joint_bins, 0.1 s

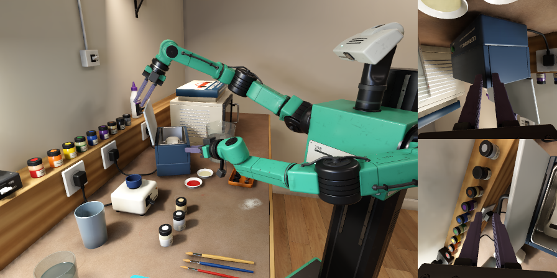R joints -39 121 54 48 98 -79 -84, 522 -606 281, 51 -22 -83, -77 32 -55, 17. L joints 80 -21 -104 64 20 -9 68, 399 -420 121, 19 -94 -29, 98 20 0, 16. Torso joints 629. Camera 790 329 483, -50 -79 -36, -85 53 0

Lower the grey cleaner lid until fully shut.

134 121 125 140 123 128 135 55 128 127 128 127 128 128 128 51 128
